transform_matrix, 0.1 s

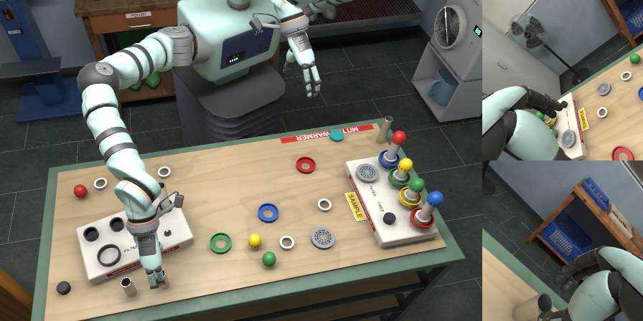R 617 -547 956, -1 1 -100, 91 -42 -1, 33, tips 13 16 105, 20 62 106, 6 62 106. L 462 -75 1167, 0 0 -100, -100 0 0, 81, tips 13 10 103, 18 -89 104, 3 -90 105. Base. Camera 1020 -585 1806, -52 33 -79, 53 85 0
right matrix: 0.421 0.907 -0.011 0.617 0.907 -0.421 0.008 -0.547 0.003 -0.014 -1.000 0.956; gripper: 0.033; thumb: 0.013 0.016 0.105; index: 0.020 0.062 0.106; middle: 0.006 0.062 0.106
left matrix: 0.000 -1.000 -0.001 0.462 -1.000 0.000 0.002 -0.075 -0.002 0.001 -1.000 1.167; gripper: 0.081; thumb: 0.013 0.010 0.103; index: 0.018 -0.089 0.104; middle: 0.003 -0.090 0.105
base: 0.000 0.000 0.000

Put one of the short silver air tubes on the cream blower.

right matrix: 0.421 0.907 -0.007 0.617 0.907 -0.421 0.005 -0.547 0.002 -0.008 -1.000 0.955; gripper: 0.034; index: 0.020 0.063 0.106; middle: 0.005 0.063 0.106
left matrix: 0.000 -1.000 -0.001 0.462 -1.000 0.000 0.001 -0.074 -0.001 0.001 -1.000 1.167
